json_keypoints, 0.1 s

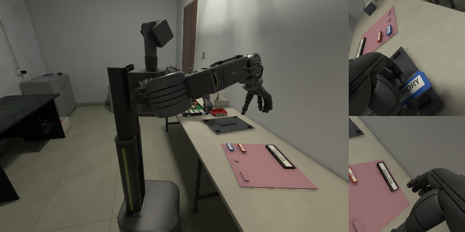R 491 -264 340, 0 0 -100, 90 44 0, 81, tips 13 -10 103, 18 89 104, 3 90 105, -11 90 102, -24 88 86. L 416 327 74, 0 0 -100, -25 97 0, 16, tips 14 -18 91, 15 -57 91, 5 -37 57, -8 -34 51, -18 -34 47. Base. Camera 201 -850 572, -3 91 -41, 100 4 1
{"right": {"points": [490.4, -264.0, 460.3, 445.3, -285.8, 340.3, 535.8, -241.9, 340.4], "thumb": [12.6, -10.5, 103.3], "index": [17.7, 89.1, 104.2], "middle": [3.3, 89.7, 105.2], "ring": [-10.5, 90.0, 102.1], "little": [-23.7, 87.9, 85.7]}, "left": {"points": [416.5, 327.2, 194.3, 411.7, 344.6, 74.3, 420.6, 309.7, 74.3], "thumb": [13.6, -18.2, 90.9], "index": [14.7, -57.0, 91.3], "middle": [5.2, -36.5, 57.4], "ring": [-7.9, -34.4, 51.2], "little": [-18.1, -33.7, 46.6]}, "base": [0.0, 0.0, 0.000]}

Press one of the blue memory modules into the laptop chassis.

{"right": {"points": [490.6, -264.3, 460.2, 445.4, -286.1, 340.1, 535.9, -242.2, 340.2], "thumb": [12.5, -10.3, 103.3], "index": [17.8, 89.0, 104.3], "middle": [3.3, 89.6, 105.3], "ring": [-10.6, 89.9, 102.2], "little": [-23.7, 87.8, 85.8]}, "left": {"points": [413.4, 381.4, 194.6, 402.6, 394.2, 74.6, 423.5, 368.4, 74.6], "thumb": [13.3, -19.3, 90.3], "index": [15.2, -53.9, 90.3], "middle": [5.2, -36.5, 58.1], "ring": [-8.0, -34.5, 51.1], "little": [-18.0, -33.8, 46.6]}, "base": [0.0, -0.1, 0.000]}
